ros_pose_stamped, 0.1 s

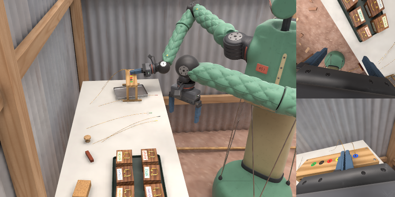R 351 -806 929, 70 -70 -14, -71 -71 0, 2. L 783 -115 1092, 0 0 -100, 0 -100 0, 110. Camera 1665 442 1740, -67 -56 -49, -65 76 0
right_pose: {position: {x: 0.3508, y: -0.8061, z: 0.9293}, orientation: {x: 0.697, y: -0.289, z: 0.606, w: 0.252}}
right_gripper: {position: 0.0023}
left_pose: {position: {x: 0.7827, y: -0.1146, z: 1.0919}, orientation: {x: -1.000, y: 0.000, z: 0.001, w: 0.001}}
left_gripper: {position: 0.1100}

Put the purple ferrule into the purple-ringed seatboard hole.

right_pose: {position: {x: 0.3508, y: -0.8056, z: 0.9268}, orientation: {x: 0.697, y: -0.290, z: 0.606, w: 0.251}}
right_gripper: {position: 0.0044}
left_pose: {position: {x: 0.7828, y: -0.1148, z: 1.0917}, orientation: {x: -1.000, y: 0.000, z: 0.000, w: 0.001}}
